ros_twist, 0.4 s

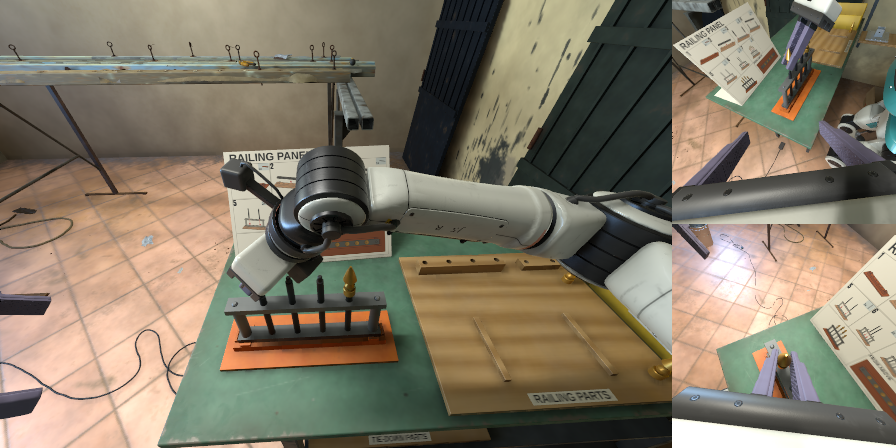R 427 127 196, 30 48 -82, 85 -52 0, 21. L 303 351 231, 42 -56 -71, -80 -61 0, 128. Base. Camera 156 -1 528, 78 -1 -63, -1 -100 0

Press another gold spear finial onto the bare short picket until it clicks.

right_twist: {linear: {x: -0.001, y: -0.001, z: -0.032}, angular: {x: 0.00, y: 0.00, z: 0.00}}
right_gripper: {position: 0.000}
left_twist: {linear: {x: 0.000, y: 0.000, z: 0.000}, angular: {x: 0.00, y: 0.00, z: 0.00}}
left_gripper: {position: 0.128}
cmd_vel: {linear: {x: 0.000, y: 0.000}, angular: {z: 0.000}}
